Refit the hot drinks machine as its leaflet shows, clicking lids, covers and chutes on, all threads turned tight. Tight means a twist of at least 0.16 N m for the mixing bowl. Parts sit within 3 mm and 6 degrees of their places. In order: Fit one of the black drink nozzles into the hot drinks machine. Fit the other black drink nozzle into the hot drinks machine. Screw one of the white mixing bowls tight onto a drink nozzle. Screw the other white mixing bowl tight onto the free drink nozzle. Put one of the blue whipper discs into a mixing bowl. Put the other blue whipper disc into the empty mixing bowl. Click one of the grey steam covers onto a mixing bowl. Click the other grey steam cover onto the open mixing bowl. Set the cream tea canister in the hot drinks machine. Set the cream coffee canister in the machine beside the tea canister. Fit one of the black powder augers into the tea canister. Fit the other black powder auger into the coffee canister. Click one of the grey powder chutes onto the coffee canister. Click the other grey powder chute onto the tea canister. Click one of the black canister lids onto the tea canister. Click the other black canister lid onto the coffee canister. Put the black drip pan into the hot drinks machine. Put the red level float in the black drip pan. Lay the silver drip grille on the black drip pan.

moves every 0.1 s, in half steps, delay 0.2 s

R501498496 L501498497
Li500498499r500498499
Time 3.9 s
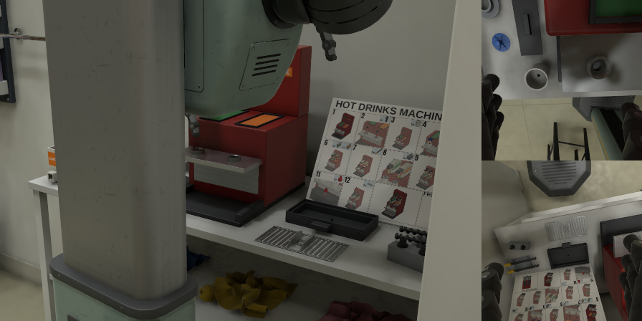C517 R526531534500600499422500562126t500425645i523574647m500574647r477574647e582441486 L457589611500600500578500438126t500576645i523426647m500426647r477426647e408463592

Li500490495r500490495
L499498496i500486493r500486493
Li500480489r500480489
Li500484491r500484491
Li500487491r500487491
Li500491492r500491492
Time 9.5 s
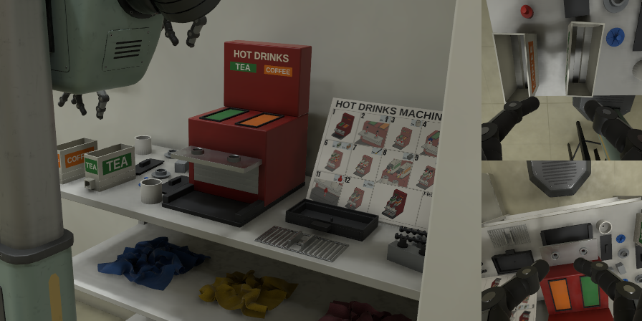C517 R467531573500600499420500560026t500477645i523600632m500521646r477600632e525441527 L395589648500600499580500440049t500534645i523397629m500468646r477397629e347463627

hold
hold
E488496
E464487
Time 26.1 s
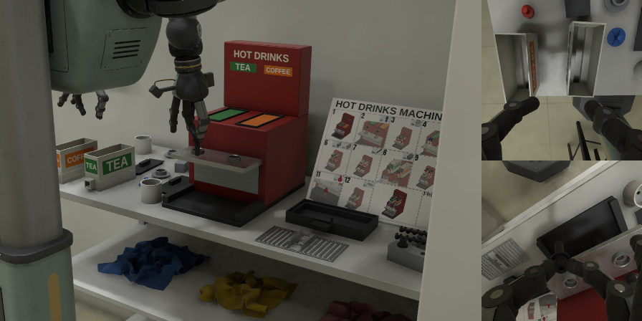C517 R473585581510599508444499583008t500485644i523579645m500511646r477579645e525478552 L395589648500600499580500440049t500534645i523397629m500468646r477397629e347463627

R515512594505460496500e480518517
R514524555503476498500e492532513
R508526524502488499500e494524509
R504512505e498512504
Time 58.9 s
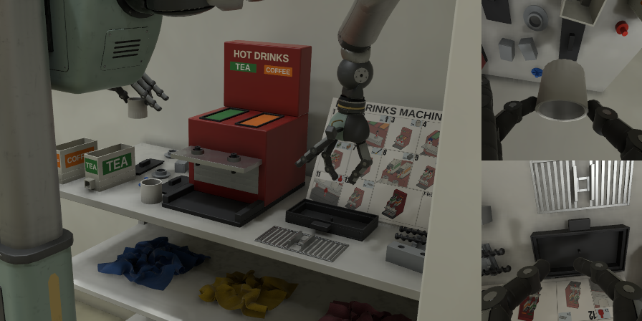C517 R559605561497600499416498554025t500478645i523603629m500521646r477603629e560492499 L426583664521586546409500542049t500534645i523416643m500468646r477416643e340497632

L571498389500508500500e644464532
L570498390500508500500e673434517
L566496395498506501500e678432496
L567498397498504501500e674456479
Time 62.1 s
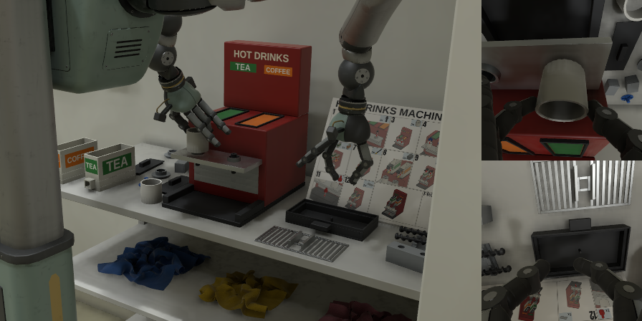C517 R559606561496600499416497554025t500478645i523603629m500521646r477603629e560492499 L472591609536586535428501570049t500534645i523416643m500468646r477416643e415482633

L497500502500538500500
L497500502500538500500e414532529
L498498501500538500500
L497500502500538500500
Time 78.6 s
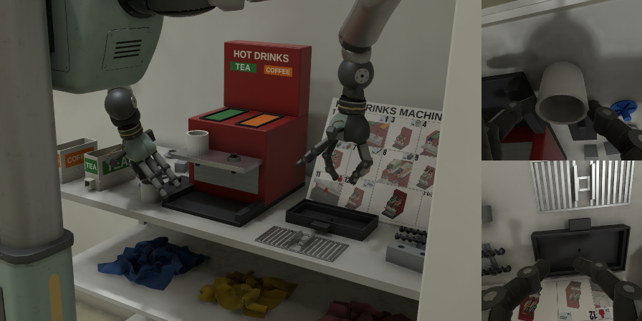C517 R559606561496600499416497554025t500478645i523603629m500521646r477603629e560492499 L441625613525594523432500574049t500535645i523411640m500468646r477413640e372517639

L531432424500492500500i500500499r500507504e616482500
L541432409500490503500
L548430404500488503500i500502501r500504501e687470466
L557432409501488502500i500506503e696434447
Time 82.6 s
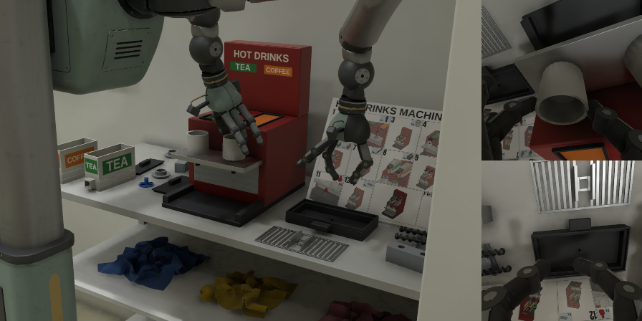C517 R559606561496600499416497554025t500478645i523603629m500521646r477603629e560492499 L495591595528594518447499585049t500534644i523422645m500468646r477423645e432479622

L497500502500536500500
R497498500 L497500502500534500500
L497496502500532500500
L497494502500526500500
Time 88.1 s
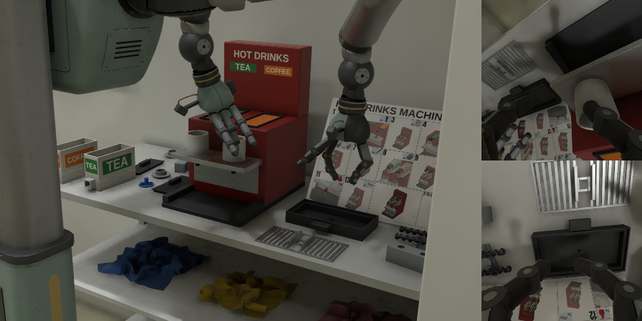C517 R559606561496600499416497554025t500478645i523603629m500521646r477603629e560492499 L492589581530594513462500593054t500533643i523399631m500461647r477398629e434477619

L527500542t500509501
L532500529e500500500
L536500515
L536498501t500497500
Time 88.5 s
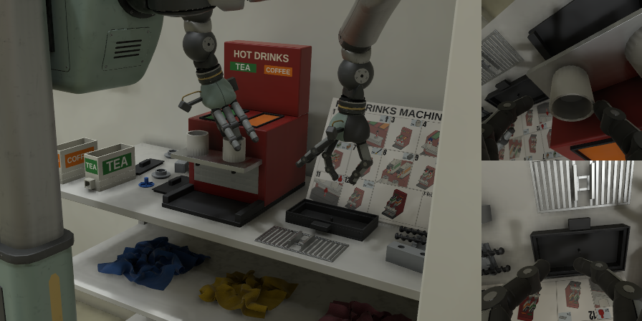C517 R559606562496600499416497554025t500478645i523603629m500521646r477603629e560492499 L496590592530594513462499593068t500546645i523399631m500461647r477398629e429477623

L536498491t500495500
L532498479t500493499
L526500468t500492499
L513500458t500491499
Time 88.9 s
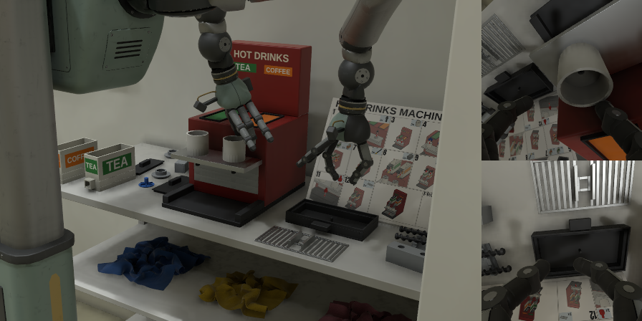C517 R559606561496600499416497554025t500478645i523603629m500521646r477603629e560492499 L503590592530594513462499593068t500547645i523399631m500461647r477398629e433478620

L498500451t500492499
L482502453t500493500
L467502460t500495500e510498490
L457502473
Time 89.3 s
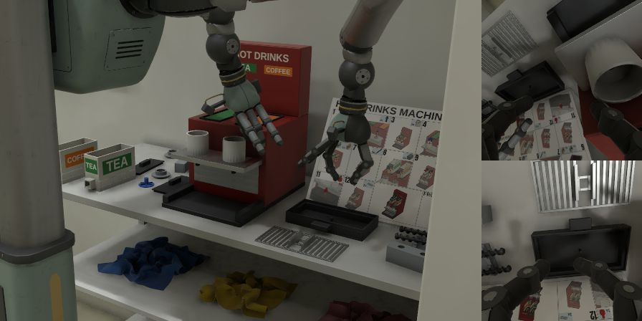C517 R559606561496600499416497554025t500478645i523603629m500521646r477603629e560492499 L506589582531594513463499593059t500538644i523399631m500461647r477398629e439479615

L452502486t500501500
L454500499t500503500
L460500513500498500500t500504501
L466500528500492500500t500506501
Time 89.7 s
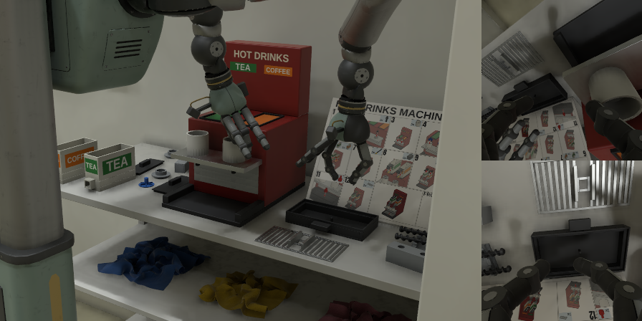C517 R559606561496600499416497554025t500478645i523603629m500521646r477603629e560492499 L497590578531594513463499593056t500535644i523399630m500461647r477398629e438478616

L477500540500484500500t500509501
L494502552500474500500t500512501
L515502559502466499500t500514502e500502500
L536500558502464499500t500513501
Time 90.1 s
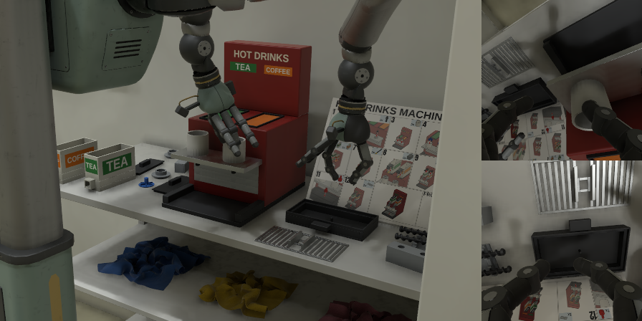C517 R559605561497600499416497554025t500478645i523603629m500521646r477603629e560492499 L492590582529594515455500589053t500532644i523399630m500461647r477398629e434478619

L537498542500464500500t500509501m500499500
L528490524500464500500t500508500m500497500
L508480507500464500500t500503500
L485486504502464499500t500498500
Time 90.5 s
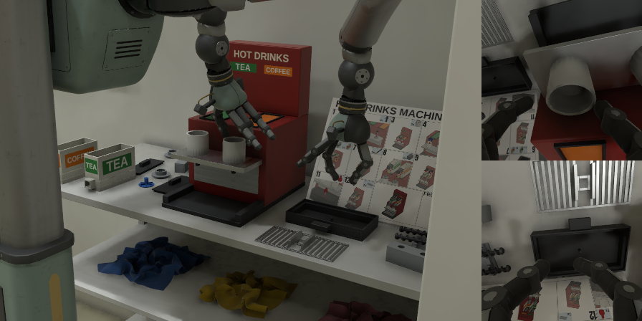C517 R559606562496600499416497554025t500478645i523603629m500521646r477603629e560492499 L499590594523594524430499571069t500547645i523399630m500460647r477398629e437479617

L471502504502466499500t500495500
L478520504500478500500
L494530502t500499500i500499499m500502500e512520493
L500524500t500497500m500505500
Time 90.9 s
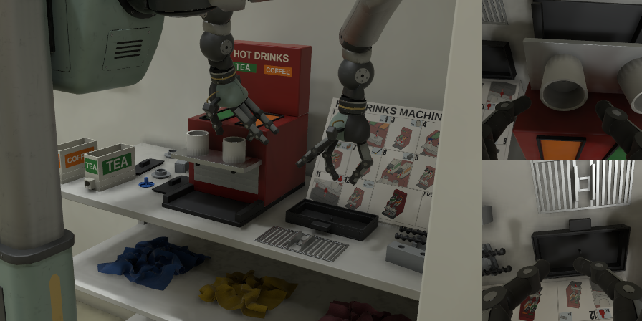C517 R559605561497600499416497554025t500478645i523603629m500521646r477603629e560492499 L495590595517594529415499553070t500545645i523399630m500458647r477398629e439481616

Lt500494500m500509500
L498500497t500491500m500511500
Lt500489500m500505500
Lt500494500m500501500
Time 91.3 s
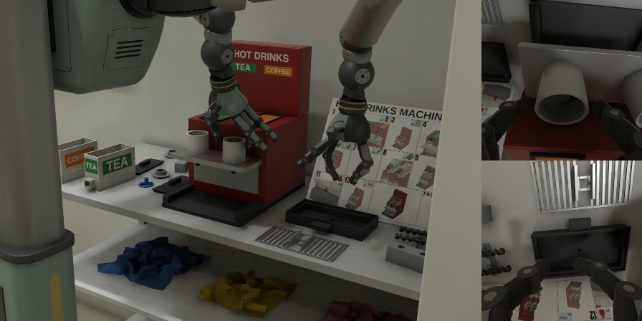C517 R559606561496600499416497554025t500478645i523603629m500521646r477603629e560492499 L496593595516594529415499553061t500542645i523399631m500464647r477398629e440483615

L496500501t500499499m500505499
Lt500496498i500501501m500514497r500503502
Lt500491498i500505504m500521495r500506505
L497498500500502500500t500490498i500507506r500507505
L496498501500512500500t500487498i500508506m500522495r500506505
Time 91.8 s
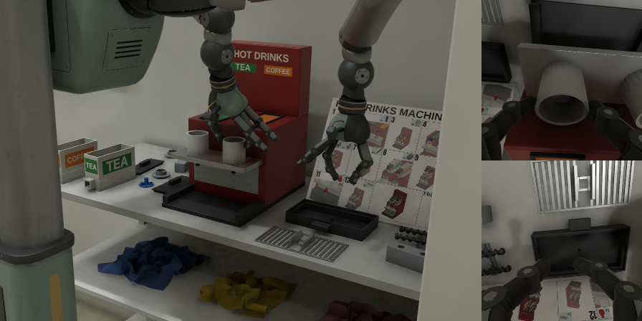C517 R559606561496600499416497554025t500478645i523603629m500521646r477603629e560492499 L496593595517594529415499553052t500536645i523400631m500467647r477398630e440483615

L494498502500524500500i500506505r500506505
L494498502502530499500i500506504r500507504
L494498502502530499500i500505503r500507505
L496498501500522500500i500503502m500522494
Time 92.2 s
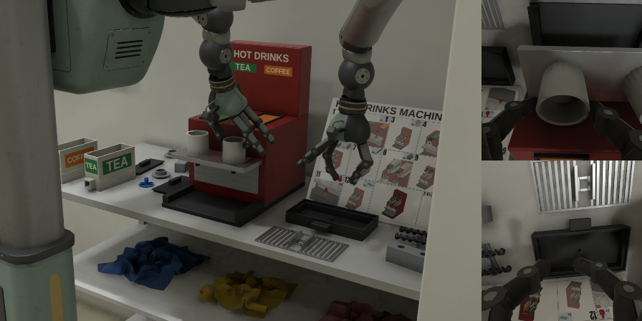C517 R559606561496600499416497554025t500478645i523603629m500521646r477603629e560492499 L496593595519594527420499560050t500536645i523407637m500468647r477405636e439482617

L496498501500514500500r500507504
L496498501500512500500m500523494r500505503
L496498501500512500500
L497498500500496500500r500503501
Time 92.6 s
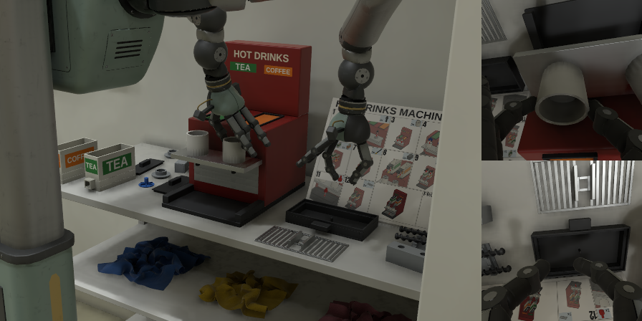C517 R559606561496600499416497554025t500478645i523603629m500521646r477603629e560492499 L496593595524594524431499573049t500535645i523414642m500468647r477414642e435481620

hold
hold
Lr500503501
Lr500504502
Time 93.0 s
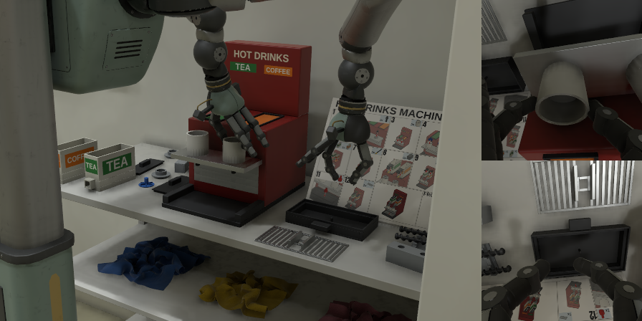C517 R559606561496600499416497554025t500478645i523603629m500521646r477603629e560492499 L496593595524594524431499572049t500535645i523414642m500468647r477418643e436482619

Lt500493499i500499499m500514497r500502501
Lt500499500i500499500m500503500r500499500
L497498500500502500500t500501500m500499500r500497499
Li500499499
Lt500501500m500499500
Lt500501500
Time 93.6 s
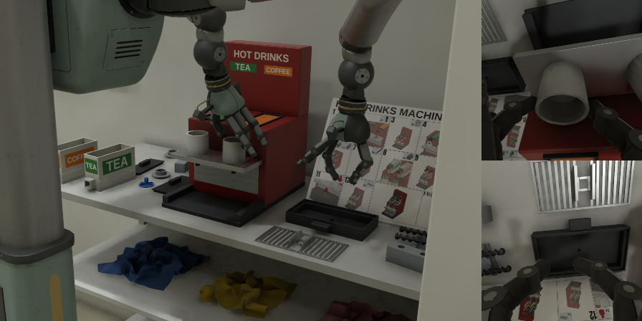C517 R559606561496600499416497554025t500478645i523603629m500521646r477603629e560492499 L496593595524594523431499573052t500536645i523414642m500466647r477419644e435481619

Lt500505500i500498499m500496500r500499499
Lt500505500i500492495m500494500r500490494
Li500488492m500495500r500487492
Lt500501500i500488491m500498500r500487491
Li500491493r500488491
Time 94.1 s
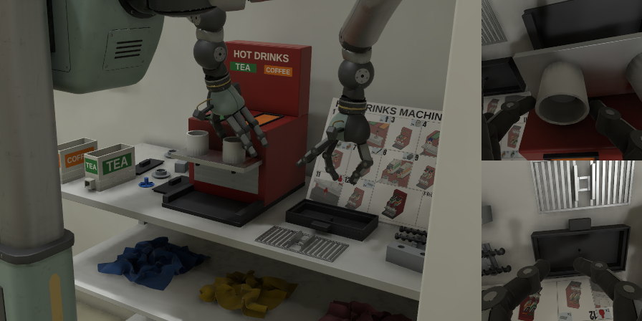C517 R559606561496600499416497554025t500478645i523603629m500521646r477603629e560492499 L496593595524594523432499573059t500539645i523411640m500463647r477417643e435481619

Li500494494r500491493
Li500496496r500493495
L497486500i500496497
L497458500r500499499
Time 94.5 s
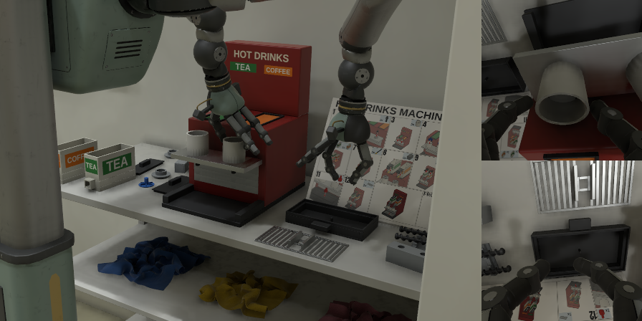C517 R559606561496600499416497554025t500478645i523603629m500521646r477603629e560492499 L496593595524594523432499573062t500541645i523401632m500461647r477400631e435481619

L486438508498502501500t500497500m500503499
L462444526496504505500t500494500m500506499e452456523
L438464547496506508500t500491500m500510500e433468538
L417486565496508508500t500489500m500511500e410480550
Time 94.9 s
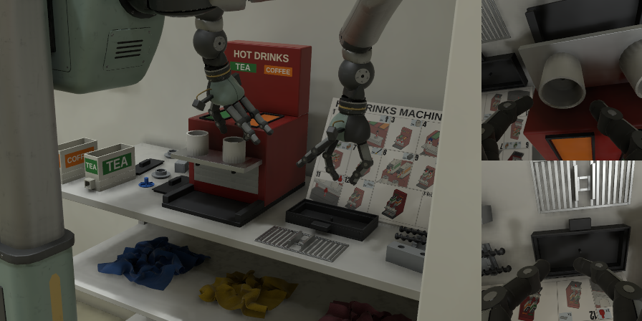C517 R559606561496600499416497554025t500478645i523603629m500521646r477603629e560492499 L495586595524594523432499573062t500540645i523398630m500461647r477399631e432477621

L402500576494508509500t500488500m500512500e395492554
L399504579494508509500t500488500m500512500e390502550
L399504576493508508500t500497499i500501501m500504499e387502540
L401504575494508509500t500499500i500501500m500501500e390502530
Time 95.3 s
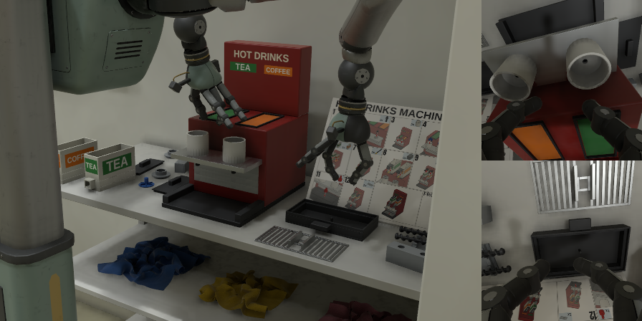C517 R559606561496600499416497554025t500478645i523603629m500521646r477603629e560492499 L478582608519596518436498577041t500530645i523397629m500472647r477400631e413471630

L403504574494508509500t500498500i500501500m500501500e385524527
L402508576494508509500t500498500m500502500e380540523
L405520577493508510500t500493498i500501501m500510497r500500499e394550515
L413544571493510510500t500499500i500499500m500501500r500498498e419554509
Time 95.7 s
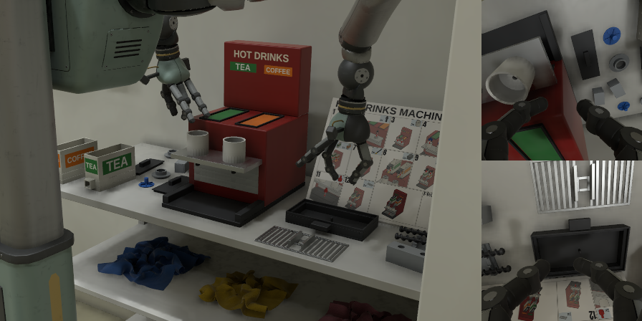C517 R559606561496600499416497554025t500478645i523603629m500521646r477603629e560492499 L457583625514598513441498581031t500526645i523399630m500477646r477400631e387473638

L431572557493510510500t500499500m500501500e453566508
L453598538493508510500t500495499i500502502m500506499r500498498
L474612522494508509500t500499501i500500499m500499501r500496496e522578509
L486616515496508508500t500497499i500501500m500504499r500497497e533580507
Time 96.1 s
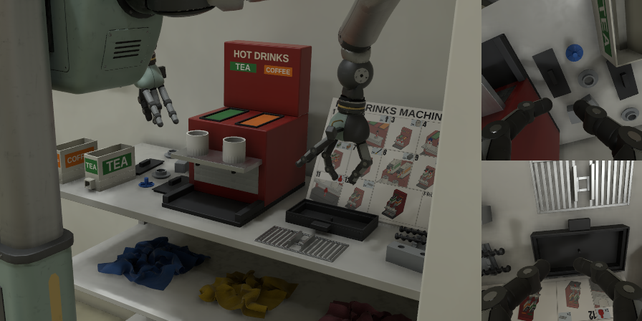C517 R559605561497600499416497554025t500478645i523603629m500521646r477603629e560492499 L437595641506600505448499585024t500522644i523397629m500481646r477401632e368489640

L489608508495508506500t500501501i500498498m500496502r500497498e537566502
L494584502i500499499m500497501
L498554501500502500500i500499500r500496496
L496526498r500497497
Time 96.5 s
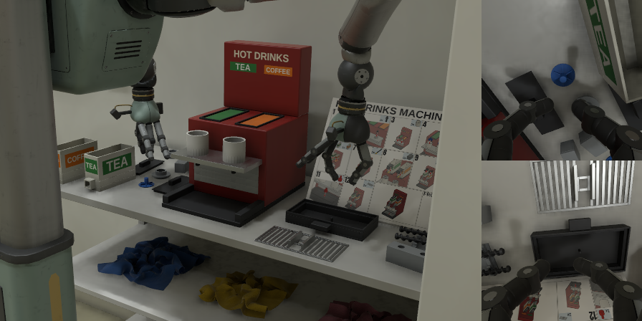C517 R559605561496600499416497554025t500478645i523603629m500521646r477603629e560492499 L434620644500600500453500588020t500520644i523398629m500483646r477401633e375503641

hold
hold
hold
hold
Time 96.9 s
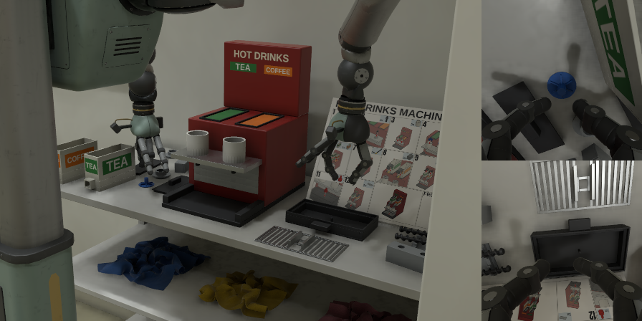C517 R559606561496600499416497554025t500478645i523603629m500521646r477603629e560492499 L433625644500600500453500589023t500521645i523397629m500481647r477398629e376505641

hold
L502498499
hold
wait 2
L498518497
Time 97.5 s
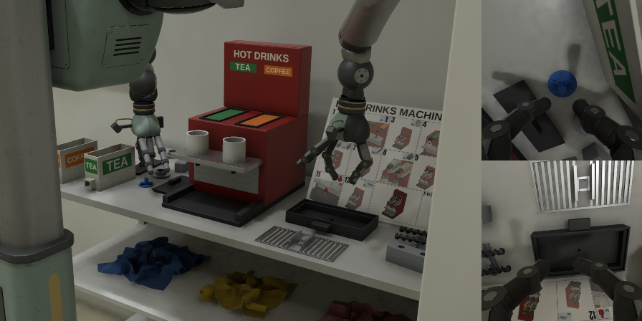C517 R559606561496600499416497554025t500478645i523603629m500521646r477603629e560492499 L434625644500600500453500588023t500521645i523398629m500481647r477398629e376505641

L498538497
L498544497
L499540498
L499524498
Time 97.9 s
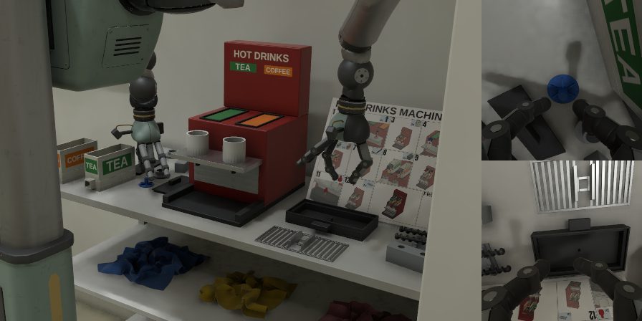C517 R559606561496600499416497554025t500478645i523603629m500521646r477603629e560492499 L434632644500600500453500588023t500521645i523398629m500481647r477398629e378509641

hold
hold
Lt500498500m500502500
Lt500495500m500505500
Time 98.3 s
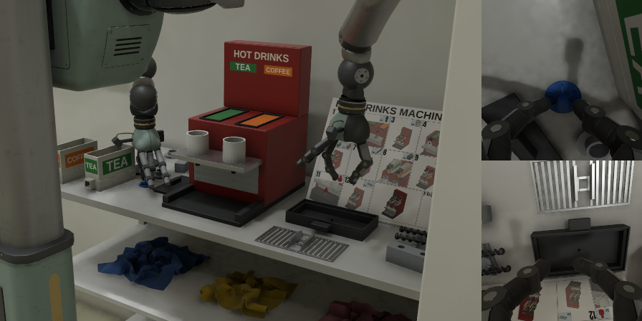C517 R559606561496600499416497554025t500478645i523603629m500521646r477603629e560492499 L434635643500600500453500589023t500521645i523398629m500481647r477398629e379511640

hold
Lt500495500m500505500
Lt500495500m500505500
Lt500495500m500505500
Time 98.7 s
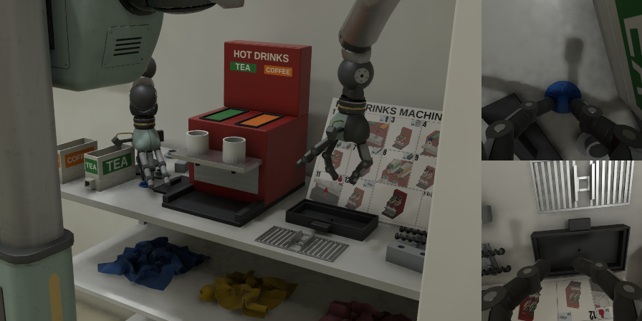C517 R559606561496600499416497554025t500478645i523603629m500521646r477603629e560492499 L434635643500600500453500588014t500517645i523398629m500485647r477398629e379511640

Lt500497500m500502500
Lt500495498i500501501m500508496r500502501
Lt500490495i500504503m500517492r500505505
Lt500486493i500507506m500522488r500506505
Li500507505m500521490r500506505
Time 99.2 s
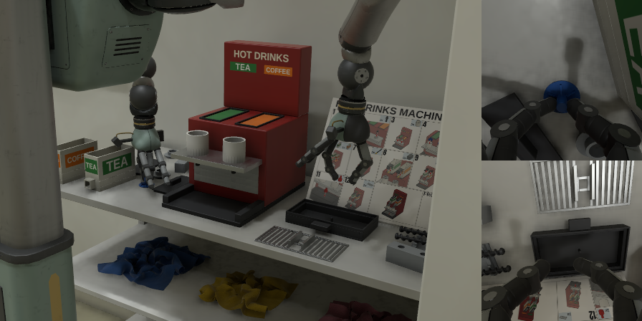C517 R559606561496600499416497554025t500478645i523603629m500521646r477603629e560492499 L434635643500600500453500588009t500514645i523398630m500488647r477398630e379511640

Lt500487494i500506505m500521490r500508506
Li500506505r500505504
Li500507504r500502502
Li500506504
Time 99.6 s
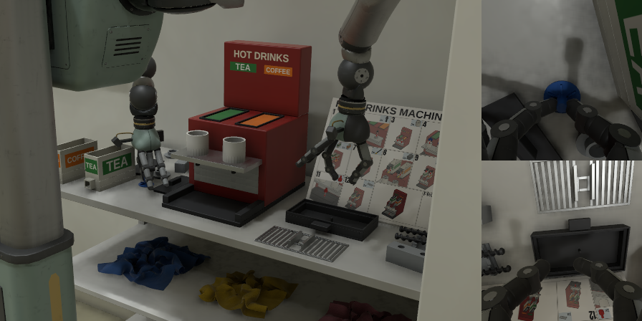C517 R559606561496600499416497554025t500478645i523603629m500521646r477603629e560492499 L434635644500600500453500588006t500513644i523405636m500489646r477410639e379511640

Li500505503
Li500507504r500501500
L499494498i500505503r500502501
L500468497
